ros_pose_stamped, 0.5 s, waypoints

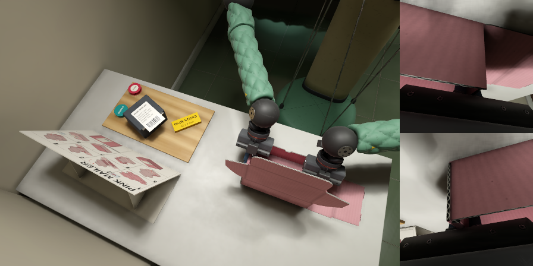R 809 -131 827, 49 8 -87, -16 99 0, 9. L 782 87 818, 46 7 -89, -15 99 0, 2. Base. Camera 1110 -48 1671, -34 -31 -89, -54 84 -9
right_pose: {position: {x: 0.8086, y: -0.1310, z: 0.8266}, orientation: {x: -0.077, y: 0.963, z: 0.019, w: 0.258}}
right_gripper: {position: 0.0089}
left_pose: {position: {x: 0.7817, y: 0.0868, z: 0.8180}, orientation: {x: -0.074, y: 0.968, z: 0.020, w: 0.238}}
left_gripper: {position: 0.0025}
base: {forward: 0.0000, left: 0.0000, turn_left: 0.000}

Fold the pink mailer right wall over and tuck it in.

right_pose: {position: {x: 0.8090, y: -0.1307, z: 0.7978}, orientation: {x: -0.077, y: 0.963, z: 0.019, w: 0.258}}
right_gripper: {position: 0.0080}
left_pose: {position: {x: 0.7803, y: 0.0864, z: 0.8095}, orientation: {x: -0.072, y: 0.967, z: 0.020, w: 0.242}}
left_gripper: {position: 0.0002}
base: {forward: 0.0001, left: 0.0000, turn_left: 0.000}
